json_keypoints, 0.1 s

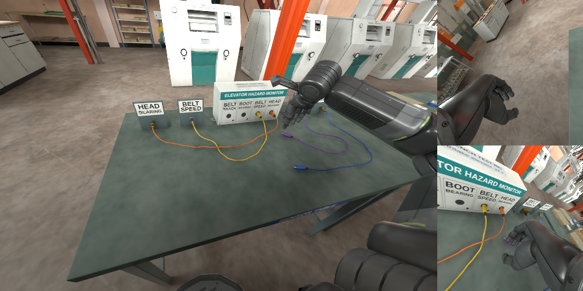R 474 -491 107, 3 0 -100, 66 -75 2, 26, tips 15 26 124, 21 67 125, 4 67 125, -12 68 122, -28 70 109. L 469 291 199, 1 -3 -100, -84 -55 1, 26, tips 15 -26 124, 21 -68 125, 4 -67 125, -12 -68 121, -28 -70 109. Base. Head -24 34. Camera 154 -37 412, 65 -34 -68, -41 -91 7
{"right": {"points": [471.1, -491.5, 227.2, 459.3, -474.0, 106.9, 489.6, -508.5, 107.7], "thumb": [14.5, 26.3, 124.1], "index": [21.0, 67.1, 125.2], "middle": [4.1, 67.2, 125.4], "ring": [-12.4, 68.2, 121.7], "little": [-27.6, 69.8, 109.2]}, "left": {"points": [468.3, 295.0, 319.1, 449.9, 278.9, 199.4, 488.6, 304.1, 198.9], "thumb": [14.8, -26.4, 124.5], "index": [21.3, -67.7, 124.9], "middle": [3.7, -67.5, 124.9], "ring": [-12.4, -67.5, 121.4], "little": [-27.7, -69.7, 109.2]}, "base": [0.0, 0.0, 0.000], "head": [-0.426, 0.601]}

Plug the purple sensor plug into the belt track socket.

{"right": {"points": [472.0, -541.5, 203.8, 461.9, -524.4, 83.2, 489.4, -561.2, 84.5], "thumb": [14.6, 26.0, 124.2], "index": [21.0, 67.0, 125.0], "middle": [4.1, 67.4, 125.4], "ring": [-12.5, 68.8, 121.8], "little": [-27.5, 69.7, 109.2]}, "left": {"points": [468.2, 294.9, 319.1, 449.7, 278.7, 199.4, 488.6, 304.0, 199.0], "thumb": [14.9, -26.2, 124.0], "index": [21.2, -67.7, 124.9], "ring": [-12.3, -67.6, 121.4], "little": [-27.3, -70.3, 109.1]}, "base": [0.0, -0.2, 0.000]}
